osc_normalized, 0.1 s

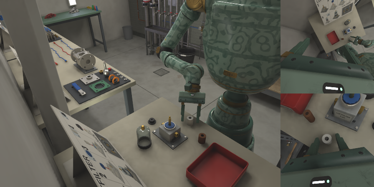R 373 -49 24, 56 34 -76, 52 -85 1, 53. L 534 234 582, 32 -20 -93, -72 -69 -10, 110. Base. Camera 942 282 612, -55 -62 -56, -71 70 -8

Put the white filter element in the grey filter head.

[0.008, 0.003, -0.010, 0.000, 0.000, 0.000, 0.03, 0.000, 0.000, 0.000, 0.000, 0.000, 0.000, -1.00, 0.000, 0.000, 0.000]
